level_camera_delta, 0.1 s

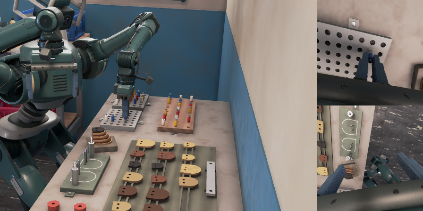R -283 393 1174, 0 100 0, -96 0 -28, 110. L -99 583 1541, 0 100 1, -11 1 -99, 10. Base. Camera 640, 1 33 94, 100 -4 0

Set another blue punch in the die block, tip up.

L500504500500500500497 B500500500
